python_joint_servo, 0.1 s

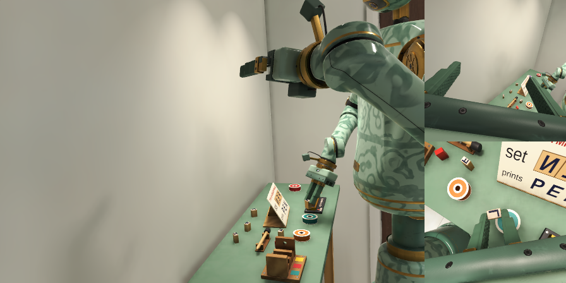R joints -9 66 -50 130 16 -51 61, 254 -241 92, 47 26 -85, 48 -88 0, 21. L joints -2 55 42 112 -74 89 -82, 362 365 549, 48 -88 -7, -87 -45 -20, 110. Torso joints 485. Base. Camera 371 1058 553, 17 -97 -17, -98 -15 -9
right.servo_j([-0.153, 1.146, -0.871, 2.261, 0.283, -0.890, 1.068])
right.gripper.move(0.021)
left.servo_j([-0.034, 0.952, 0.729, 1.958, -1.300, 1.556, -1.436])
left.gripper.move(0.110)
torso.move(0.485)
base.move(0.000, 0.000, 0.000)

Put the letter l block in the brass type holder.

right.servo_j([-0.232, 1.103, -0.800, 2.275, 0.232, -1.001, 1.247])
right.gripper.move(0.000)
